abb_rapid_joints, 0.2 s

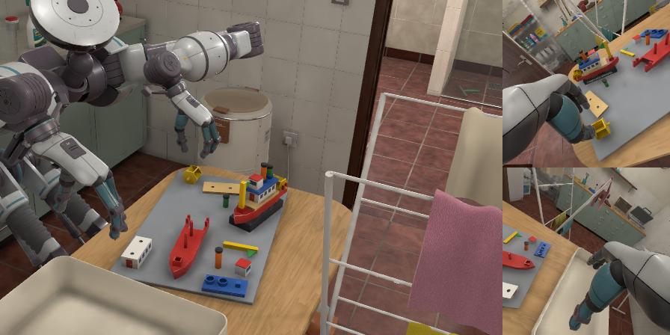R joints 41 110 11 103 102 -64 17, 665 -553 263, 0 0 -100, 100 0 0, 119, tips 21 -14 152, 30 130 154, 6 130 155. L joints 141 40 -86 140 72 -100 104, 548 43 121, 0 0 -100, -99 -11 0, 42, tips 21 -27 153, 30 -89 155, 6 -89 154. Torso joints 272. Camera 1316 -1270 891, -36 80 -48, 90 44 7
T_ROB_R: MoveAbsJ [40.7,109.7,10.7,102.6,102.3,-64.0,17.3], vmax, fine, tool0;
T_ROB_R: g_MoveTo 119.0;
T_ROB_R: Set_thumb [21.3,-13.5,151.9];
T_ROB_R: Set_index [30.0,129.6,153.6];
T_ROB_R: Set_middle [5.7,130.2,154.5];
T_ROB_L: MoveAbsJ [141.4,40.0,-85.8,140.0,72.1,-100.2,103.7], vmax, fine, tool0;
T_ROB_L: g_MoveTo 42.1;
T_ROB_L: Set_thumb [21.1,-26.7,153.4];
T_ROB_L: Set_index [29.6,-89.0,154.9];
T_ROB_L: Set_middle [6.0,-89.5,154.3];
Set_torso [271.7];

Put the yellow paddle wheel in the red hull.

T_ROB_R: MoveAbsJ [40.5,109.7,10.7,102.7,102.2,-63.8,17.3], vmax, fine, tool0;
T_ROB_L: MoveAbsJ [139.5,39.5,-88.2,141.1,69.1,-99.6,105.7], vmax, fine, tool0;
T_ROB_L: g_MoveTo 42.4;
T_ROB_L: Set_thumb [20.9,-26.8,153.4];
T_ROB_L: Set_index [29.6,-89.2,154.9];
T_ROB_L: Set_middle [6.0,-89.6,154.2];
Set_torso [273.6];
